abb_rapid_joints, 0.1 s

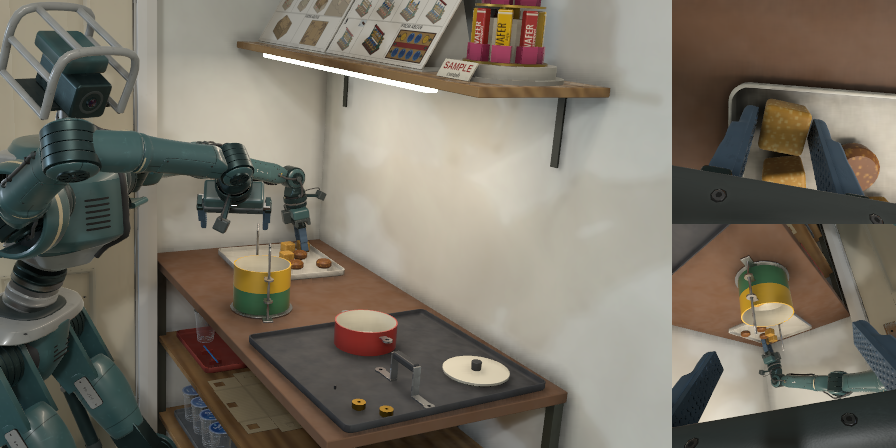R joints -51 146 60 102 -17 55 111, 399 -9 290, -22 68 -70, -95 -30 0, 110. L joints 61 82 -79 39 -75 65 -16, 335 772 23, 17 9 -98, 50 -87 0, 43. Torso joints 367. Base. Camera 941 -1549 725, -21 94 -26, 97 23 5
T_ROB_R: MoveAbsJ [-51.4,145.9,60.3,101.5,-17.3,55.4,111.0], vmax, fine, tool0;
T_ROB_R: g_MoveTo 110.0;
T_ROB_L: MoveAbsJ [61.3,82.1,-79.0,39.0,-75.1,65.4,-16.2], vmax, fine, tool0;
T_ROB_L: g_MoveTo 43.1;
Set_torso [367.4];
Set_base [0.0,0.0,0.0];

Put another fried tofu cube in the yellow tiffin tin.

T_ROB_L: MoveAbsJ [61.4,82.1,-79.0,38.8,-75.2,65.5,-16.3], vmax, fine, tool0;
Set_base [0.1,-0.1,0.0];
